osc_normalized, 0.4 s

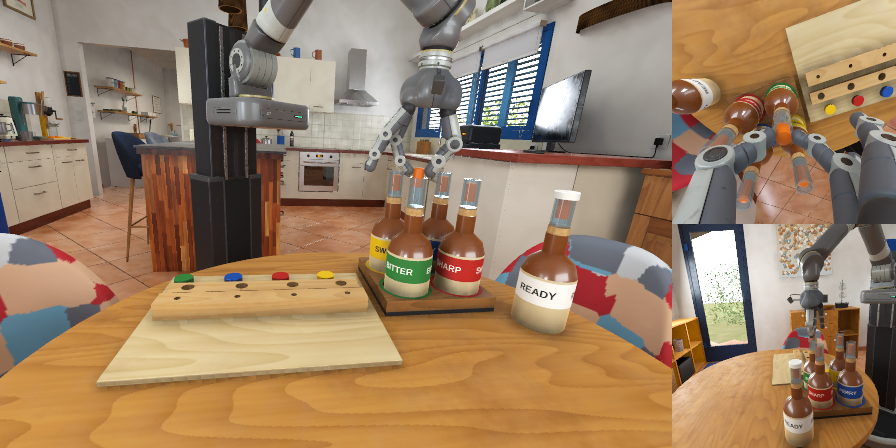R 675 -87 300, -3 -2 -100, -90 -44 3, 20, tips 0 -23 176, 30 94 176, 0 20 178, -30 100 174. Camera 936 -707 348, -58 77 -26, 79 61 5

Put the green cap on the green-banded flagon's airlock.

[-0.095, -0.066, 0.162, 0.000, 0.000, 0.006, 0.22, 0.000, -0.120, 0.001, 0.000, 0.115, -0.060, 0.000, 0.125, 0.001, 0.000, 0.092, -0.058]
